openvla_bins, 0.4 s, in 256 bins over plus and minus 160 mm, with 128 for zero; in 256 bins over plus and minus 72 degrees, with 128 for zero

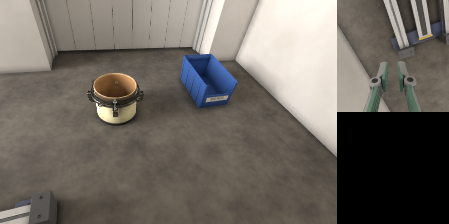R -253 225 116, -14 72 68, -2 -69 72, 16. Base. Camera 555, 13 -71 -69

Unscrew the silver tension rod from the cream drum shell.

143 78 197 124 148 147 43 128 128 128
